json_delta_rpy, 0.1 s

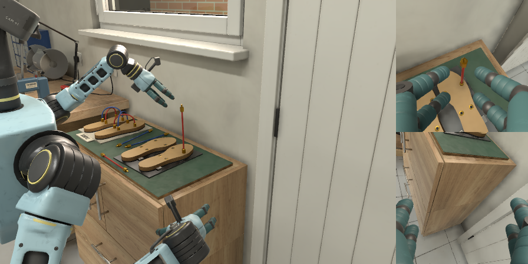R 339 -234 70, 56 68 -48, 83 -41 38, 112, tips 19 -66 131, 19 66 131, -19 66 131, -19 -66 131. L 599 179 261, 63 -33 -70, -45 -89 1, 29, tips 19 22 131, 19 -22 131, -19 -23 131, -19 23 131. Base. Camera -99 -772 599, 62 69 -37, 74 -67 -1

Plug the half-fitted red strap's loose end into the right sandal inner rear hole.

{"left": {"position": {"x": 5.7, "y": -4.8, "z": -6.4}}}
